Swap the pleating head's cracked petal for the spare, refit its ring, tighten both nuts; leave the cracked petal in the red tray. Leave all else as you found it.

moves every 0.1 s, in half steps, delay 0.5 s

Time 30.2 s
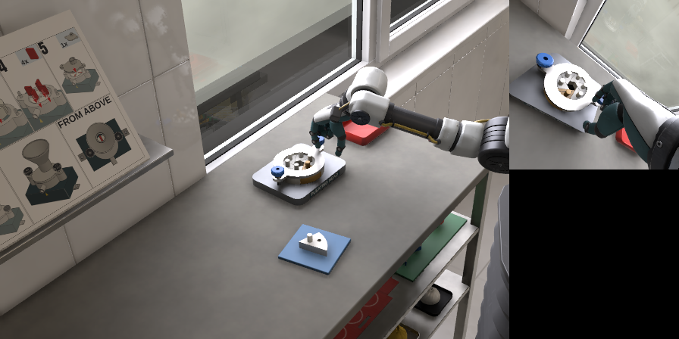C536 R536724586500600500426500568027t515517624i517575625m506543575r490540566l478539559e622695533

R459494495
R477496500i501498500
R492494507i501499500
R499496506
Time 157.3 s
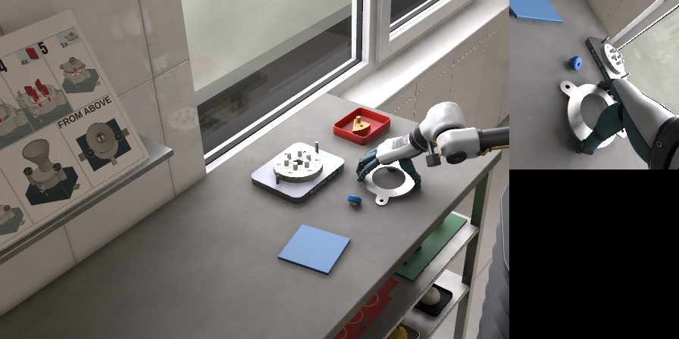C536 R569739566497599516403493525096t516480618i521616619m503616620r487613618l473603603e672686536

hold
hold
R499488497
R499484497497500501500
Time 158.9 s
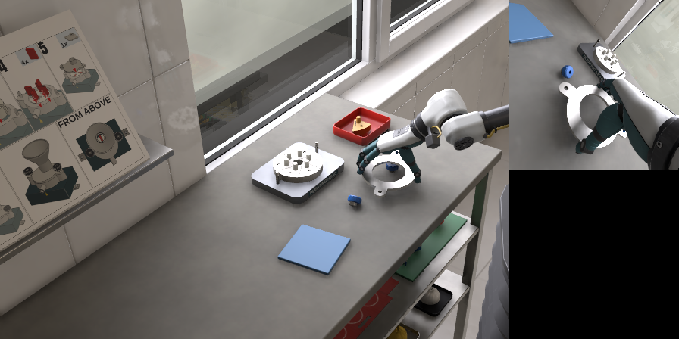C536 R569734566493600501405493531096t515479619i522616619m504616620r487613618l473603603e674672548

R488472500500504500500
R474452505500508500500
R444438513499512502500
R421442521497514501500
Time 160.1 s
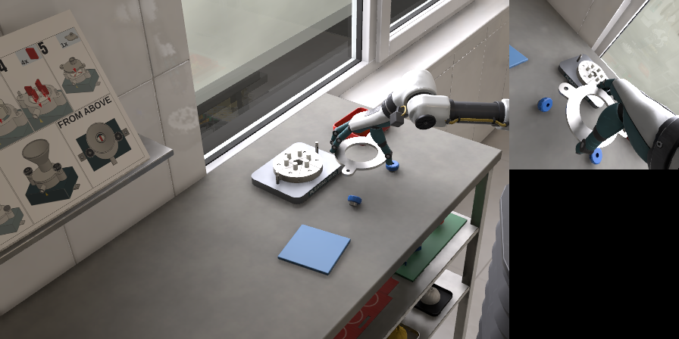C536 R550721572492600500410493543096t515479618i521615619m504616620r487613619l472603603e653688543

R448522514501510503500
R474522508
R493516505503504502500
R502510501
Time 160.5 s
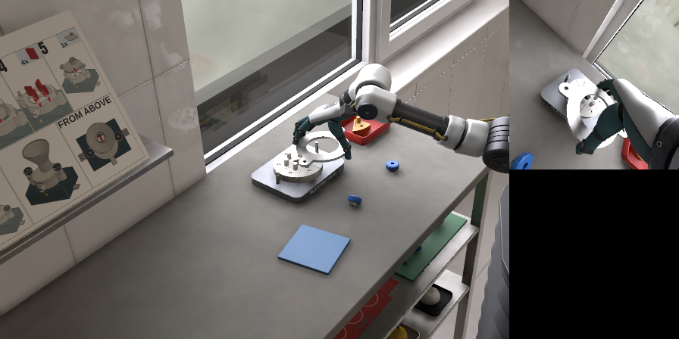C536 R527719578491600498415494552096t515479618i521615619m504616620r487612619l472604603e621695532

Rt497527506r503485504
hold
hold
hold
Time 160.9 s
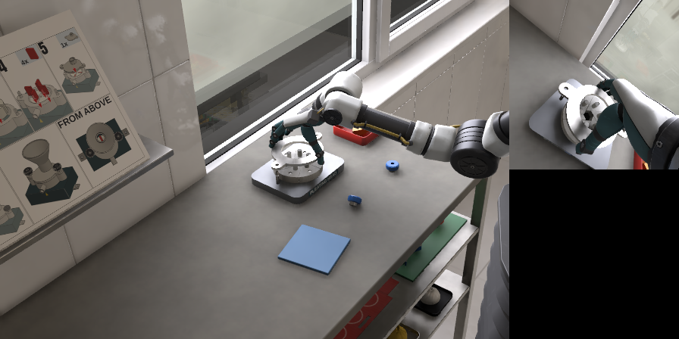C536 R514724581491600498419494558096t515479618i521615619m504616620r487612619l472604603e606692527

hold
R504492498
R505490499
hold
hold
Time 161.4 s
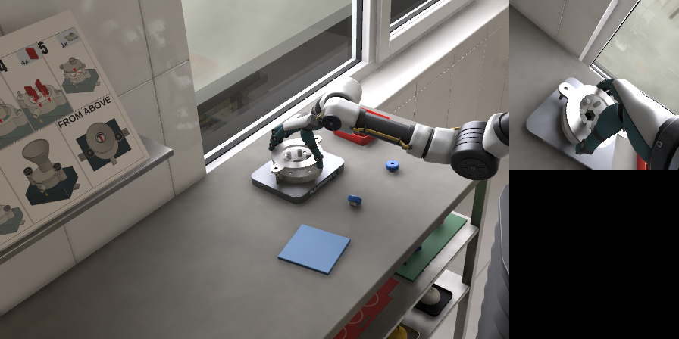C536 R514726582490600499419493559096t515479618i521615619m504616620r487612619l472604602e606693526

hold
Rt496526506m501488502r503484504
hold
hold
hold
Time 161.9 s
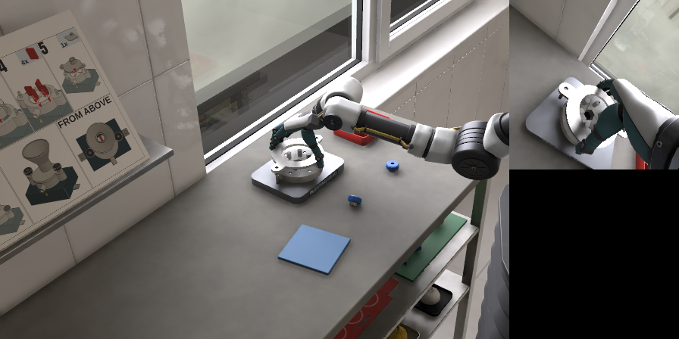C536 R515726582490600499419492559096t515479618i521615619m504616620r487612619l472604602e607693526

hold
R502494497501500503500
R502498497
R502500497501500503500
R501498498
R501498498
R501498498
R502498497
R502498497
R502500497
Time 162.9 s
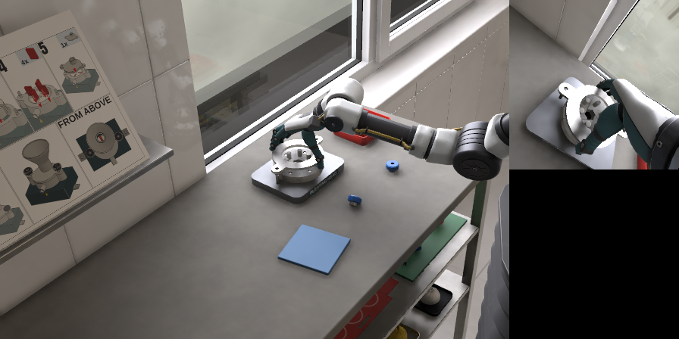C536 R515726582489599499419491559096t515478618i521615619m504616620r487612619l472604602e607693526

R501502498
R501504498
R502502497
R502502497
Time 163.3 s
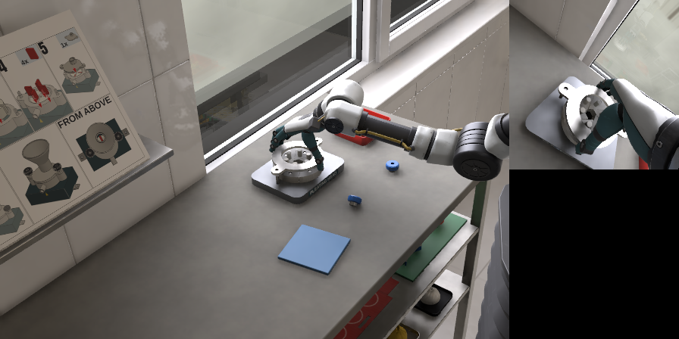C536 R514728582489599499419491559096t515478618i521615619m504616620r487612619l472604602e607693526

R502502497
R501500498
R501498498
hold
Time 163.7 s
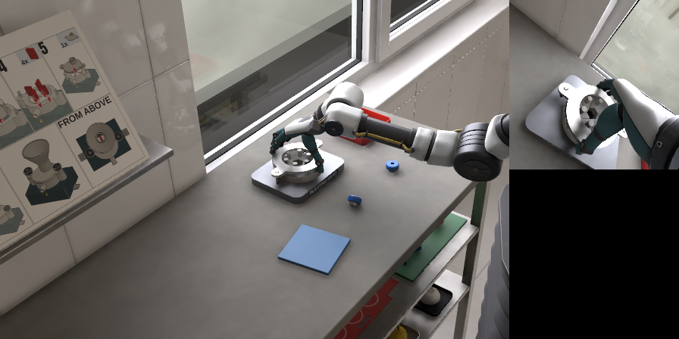C536 R514729582489599499419491559096t515478618i521615619m504616620r487612619l472604602e607694526

R502494497
hold
hold
R502496497t497512504i498490504m500494501r502492503
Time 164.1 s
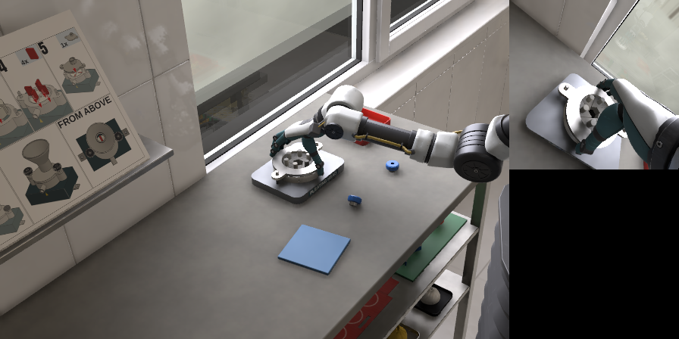C536 R514731582489599499419491559096t515478618i521615619m504616620r487612619l472604602e607694525

Rt501500500i500500501m500500501r500500501l500501500
Rt499498499i500502499m500502499r500502499l500502499
Rt503496498i500503497m500504497r500503497l500504497
Rt504494495i500506494m500506494r501512491l500510492
Rt502495495i500505495r501511491
Rt496498497i500502498m500501498r500505495l500507494
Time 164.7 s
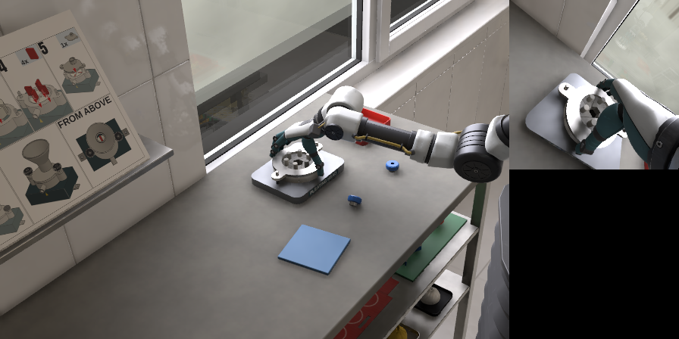C536 R514731582488599500420491559096t515478618i521616619m504616620r487613620l472604602e607694525

Rt496501500r500499500
R501492498t497496496i499505496m500505496r500504496l498508493
R501482498r500505496
R501470498
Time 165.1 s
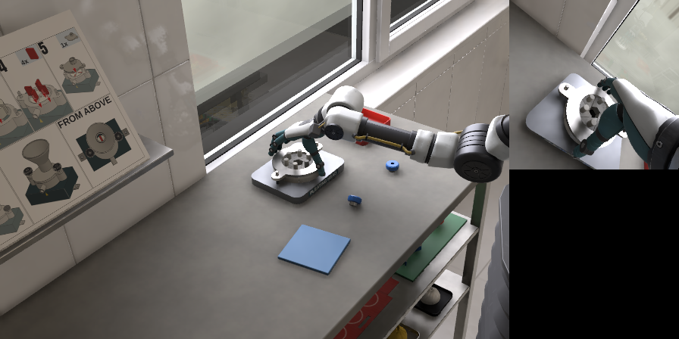C536 R514731582488599500419491559096t519472614i522621615m504622616r488621614l473609599e607694525

R502464497t500499499m500501499r500501499l499505494
R502460497l499504496
R501456498
R501462498
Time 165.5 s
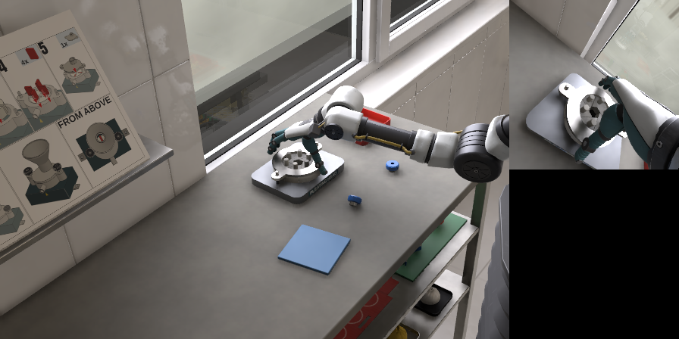C536 R514731582489599499419491559096t515468611i521624612m504625613r488626609l472616593e607694525

hold
R502492497
hold
hold
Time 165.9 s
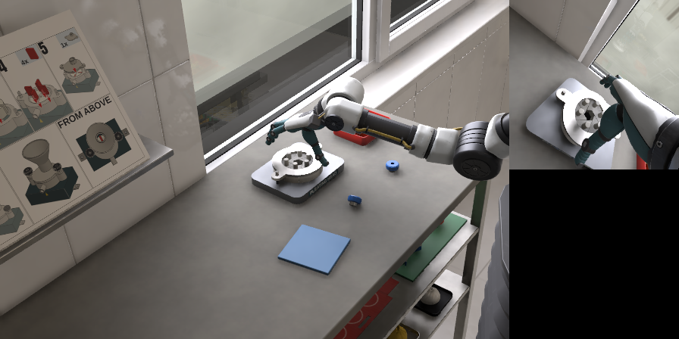C536 R515724582488599500420491559096t515466608i521627610m504627611r488628607l470622587e607693526

Rt500501501i500499501m500499500
Rt500504505i498494505m500485504r500491504l500499502
Rt502511509i496487510m500443499r499455508l501482514
Rt502516512i495482512m501428479r501422485l506440516
Rt502516509i497484509m503440460r502429463l508422487
Rm501472466r503461454l506441459
Rt498506502r501489473l503476463
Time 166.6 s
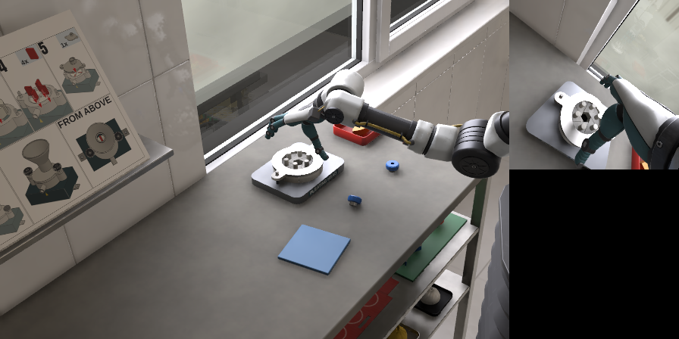C536 R514721582489599499419491559096t515467609i521627610m504627611r488628607l470623586e607692527

Rm501498495r501498492
Rr500500498l501500497
Rm500499499r500500498l501500498
hold
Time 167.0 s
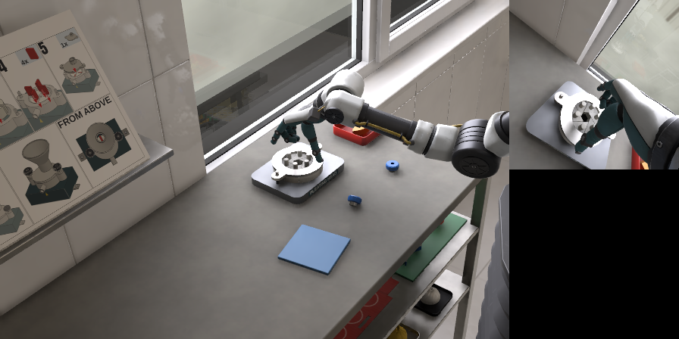C536 R515721582489599499419491559084t517482621i516609622m505553592r488551595l476562601e607692527

Rr500500498l500500498
Rl500500498
hold
Rl500500498
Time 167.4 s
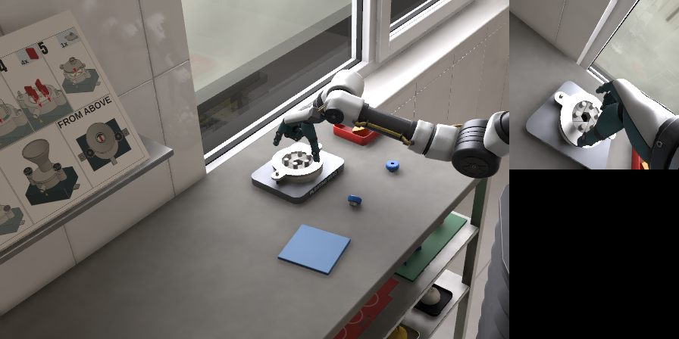C536 R515721582489599499419491559071t515488623i516605624m506544575r490540568l479538563e607692527

hold
R511496497t500515502i499485502
R532496498500506500500t500517502i499483502
R557496498499512497500t500515501i500486501
R582496499499518495500t500511500i500490500
R599496497499522495500t500511500i500490500
R611498495499524495500t500511500i500490500
R616500496499526495500t500503500i500496500
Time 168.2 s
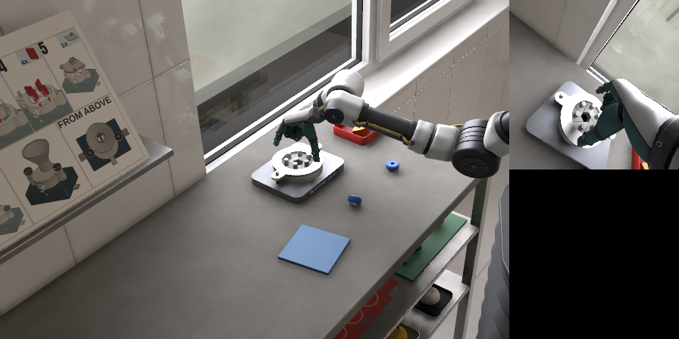C536 R515721582488599499419491559066t515491624i515601625m506543574r490540566l478539560e607693527

R615502497498526492500t500502500i500497500
R613506496498526492500t500499500i500497500
R613508496498526492500t501510499i501487498m500500498r500500498l501501499
R606510497499524495500t500504499i500495499m500501500r500500499l501501500
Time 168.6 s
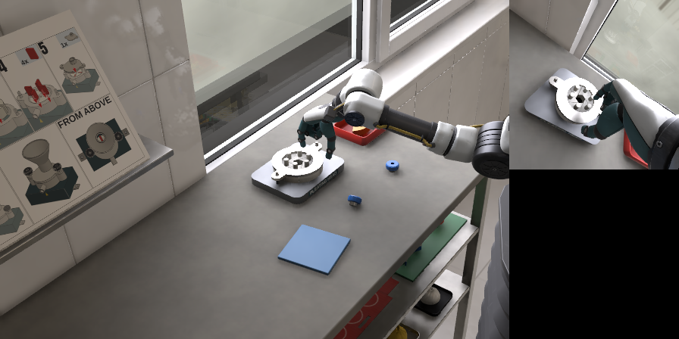C536 R529721582491600500426493567038t515510625i515583626m506543574r490540566l478539560e621696530

R589512498499520495500t500501500i500503500m500500501r500500501
R567516497499516495500m500500501r500500501
R539520497
R515520497499506497500t500499500
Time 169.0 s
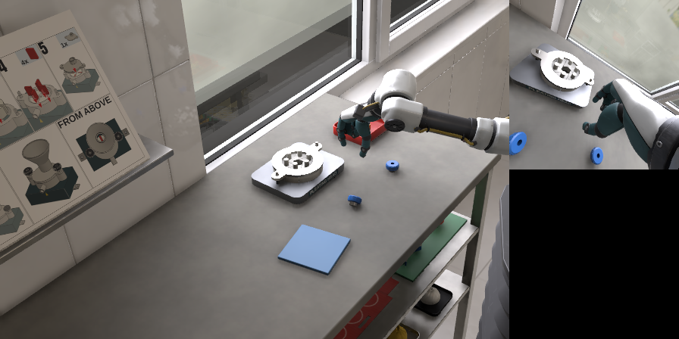C536 R552722582495600500439497579030t515515625i515577626m506543574r490540566l478539560e644694536

R503516499
R498508499
R498502499
hold
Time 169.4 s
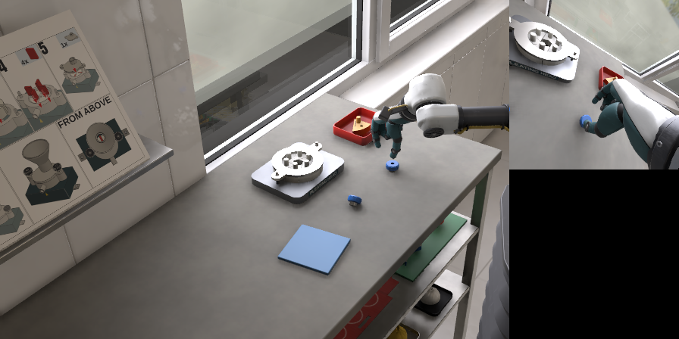C536 R571725581499600500451499587026t515518624i515575625m506543574r490540566l479539560e663683544

hold
hold
hold
hold
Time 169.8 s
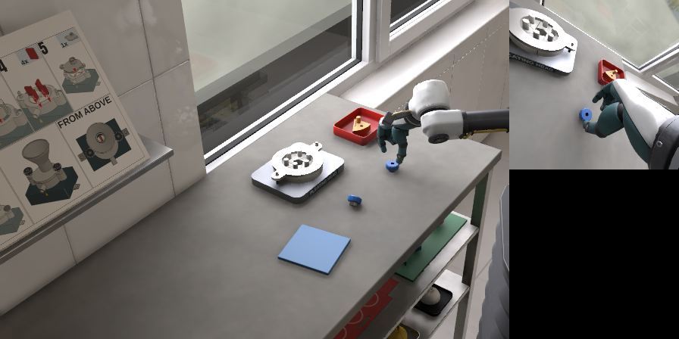C536 R573728581500600500453500588027t515518624i515576625m506543574r490540566l479539560e665684543

R497500498
R495500497
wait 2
R498498499
hold
R501504498
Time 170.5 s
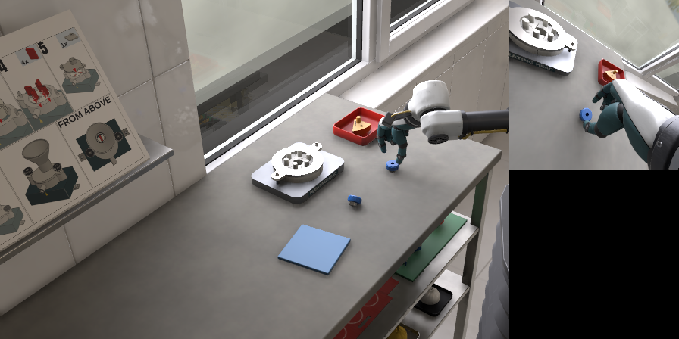C536 R573729581500600500453500588027t515518624i515576625m506543574r490540566l479539560e664684543

R507522500
R511536502
R506540501
R502530501
R498516499
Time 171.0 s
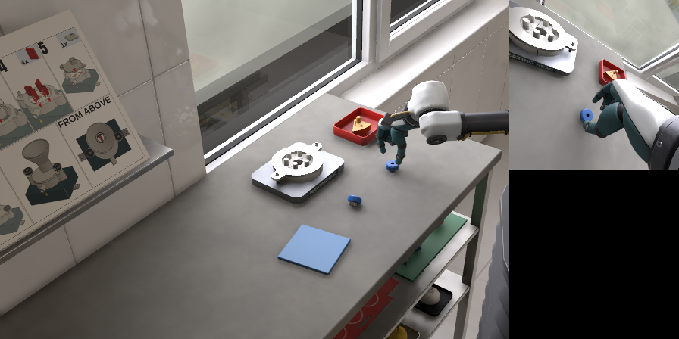C536 R573729581500600500453500588027t515518624i515576625m506543574r490540566l479539560e664685542

hold
hold
Rt500505500i500495500
hold
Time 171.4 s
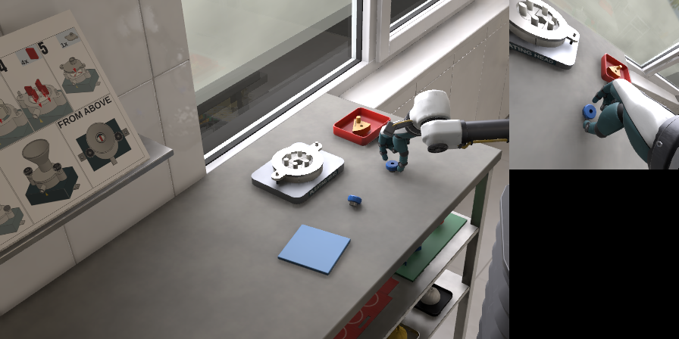C536 R574736582500600500453500588027t515518624i515576625m506543574r490540566l479539560e665687539

Rt500505500i500495500
Rt500505500i500495500
Rt500504500i499495500
Rt500504500i500495500
Rt500501499i500498499
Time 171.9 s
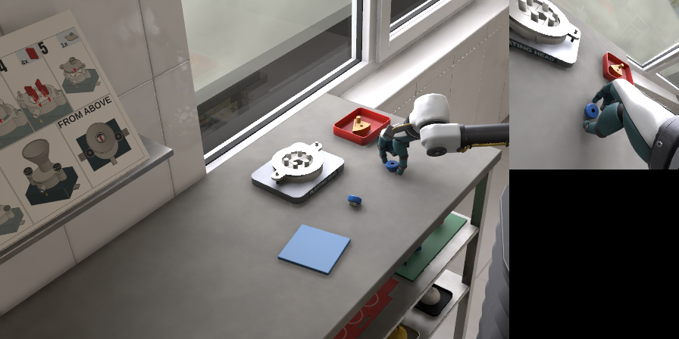C536 R574737582500600500453500588026t515519624i515575625m506543574r490540566l479539560e664689537

R499498497t500506498i501494498m500500499r500500499l500500499
Rt501511497i501490497m500500497r500500497l500500497
Rt501512498i501489498
Rt501511498m500500497r500500497l501500497
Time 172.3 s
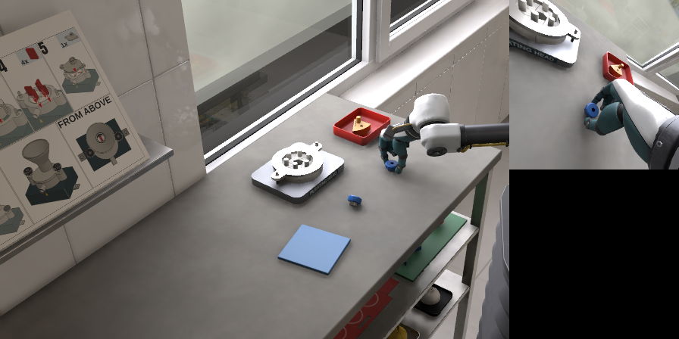C536 R574737582500600500453500588017t515525625i515570626m506543574r490540566l479539560e664689537

Rt501506499i501493499m500500497r500500497
Rt500504499i501495499m500500497l501500498
Rm500500497r500500497l500500498
Rm500500497r500501498
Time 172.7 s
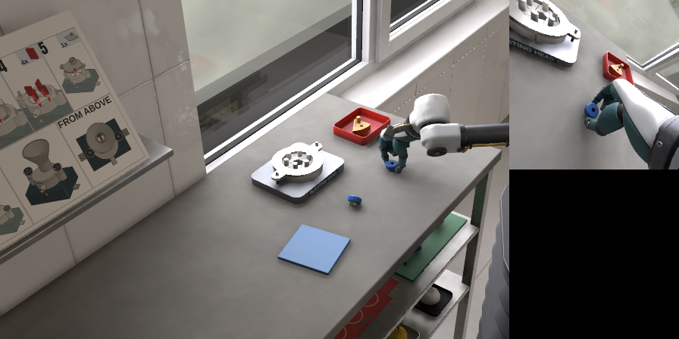C536 R574737582500600500453500588015t515526624i515568625m506543573r490540565l479539558e664689537

Rt500506499m500501498l500501499
Ri500494499m500501498r500501499l500501499
Rt501508499r500501499l500501499
Ri501493499l500501499
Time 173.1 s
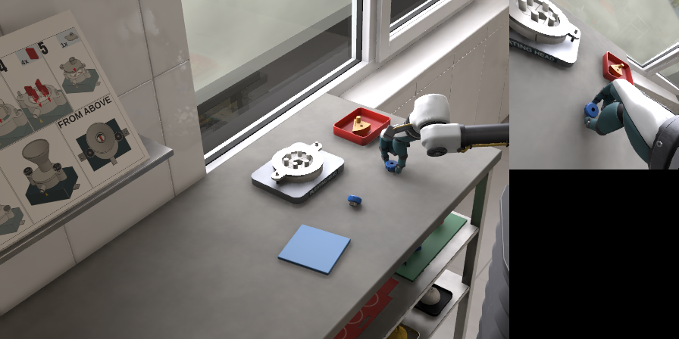C536 R574737582500600500453500588015t515526624i515568625m506543569r490540561l479540555e664689537

hold
Ri501492498r499501499
hold
hold
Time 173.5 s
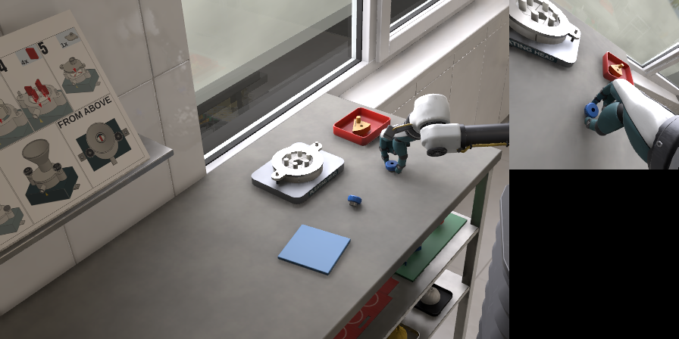C536 R574737582500600500453500588016t515525624i515568625m506544565r490541559l479541553e664689537

Rm500500499
Rt500508498i501492498r500501499l500500499
Rm500500499
Rt500509498r500501499
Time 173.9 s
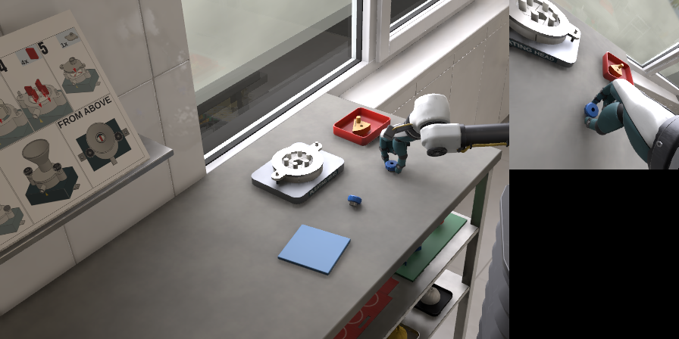C536 R574737582500600500453500588015t515526624i515568626m506544565r490542558l478541553e664689537

hold
hold
R490482501500494500500
R478466506500488500500
R455454513502478501500
